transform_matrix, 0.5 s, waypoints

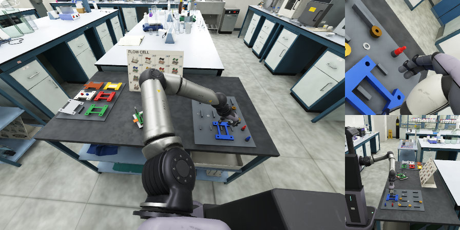R -213 -493 80, 0 0 -100, -100 0 0, 65, tips 12 0 105, 20 78 105, 5 78 105, -8 34 55. Base. Head -86 49. Camera 55 -80 604, 5 -66 -75, -100 -7 0
matrix: 0.005 -1.000 -0.001 -0.213 -1.000 -0.005 0.004 -0.493 -0.004 0.001 -1.000 0.080; gripper: 0.065; thumb: 0.012 0.000 0.105; index: 0.020 0.078 0.105; middle: 0.005 0.078 0.105; ring: -0.008 0.034 0.055
base: 0.000 0.000 0.000
head: -1.499 0.852

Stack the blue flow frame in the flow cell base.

matrix: -0.002 -1.000 0.001 -0.211 -1.000 0.002 0.000 -0.493 0.000 -0.001 -1.000 0.023; index: 0.020 0.077 0.105
head: -1.498 0.851
